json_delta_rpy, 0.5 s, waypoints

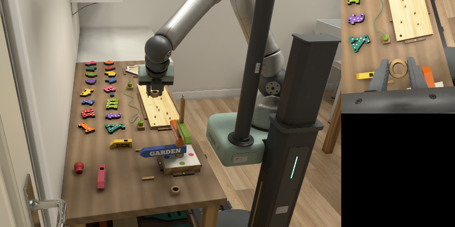R 73 430 220, 54 -6 -84, -11 -99 0, 29. Base. Camera -915 607 679, 86 -21 -48, -21 -98 4

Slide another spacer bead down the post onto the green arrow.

{"arm": {"position": {"x": -110.7, "y": -59.8, "z": 77.6}, "rotation": {"roll": 0.1, "pitch": -0.2, "yaw": -22.9}, "grip": 0.00}}
